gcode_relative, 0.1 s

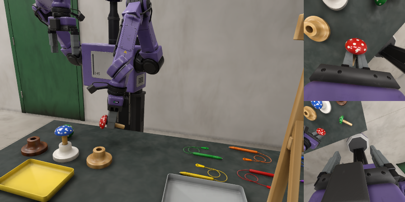R 424 5 324, 0 0 -100, 0 -100 0, 94. L 465 241 71, 7 -16 -98, -82 -57 4, 15. Camera 1058 631 391, -89 -34 -30, -37 93 5

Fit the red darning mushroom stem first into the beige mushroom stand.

T2 G91 G1 X6.3 Y1.4 Z6.1 A-3.7 B-1.0 C-1.5 S0.0
